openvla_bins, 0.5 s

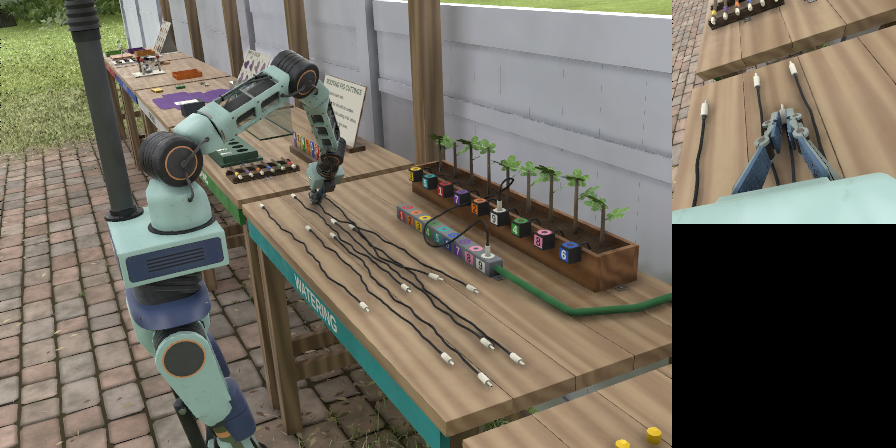R -61 -81 2200, -19 44 88, 93 -21 31, 10. Base. Camera 1595, -9 -93 -36

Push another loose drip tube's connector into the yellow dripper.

133 100 115 110 115 85 1 128 128 128
